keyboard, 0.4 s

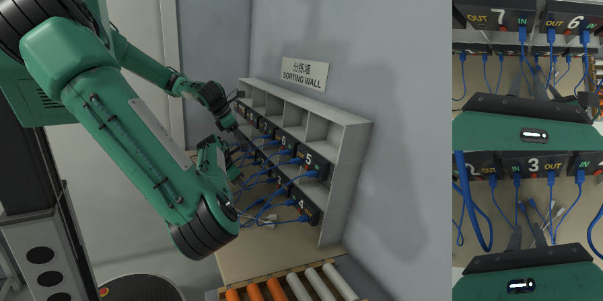R 61 483 753, 52 82 26, 45 0 -90, 26. L 64 341 846, 57 82 8, 13 0 -99, 26. Base. Camera 605, 0 42 91, 100 -1 0

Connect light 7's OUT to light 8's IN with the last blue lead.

R> d19 f34 w7 L> a68 f44 s38 e9 l1
